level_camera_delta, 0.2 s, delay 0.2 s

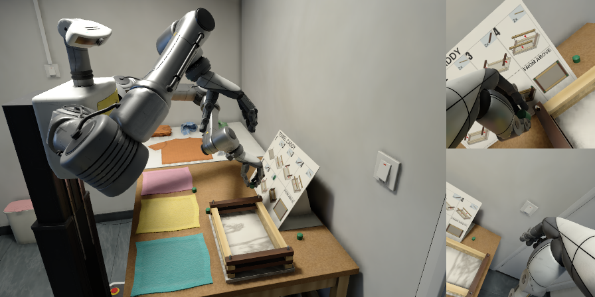R 3 256 751, 0 100 0, 100 0 4, 104, tips 9 -10 133, 25 112 135, 7 113 135, -11 113 131. L 104 634 1116, 0 100 1, -99 0 -13, 14, tips 16 -36 134, 25 -64 135, 6 -67 135, -11 -60 131. Base. Camera 771, -1 39 92, 100 2 0

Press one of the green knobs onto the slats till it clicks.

R500500500 L523509482500500498486t497492498i499505498m500505498r500500500 B500500500
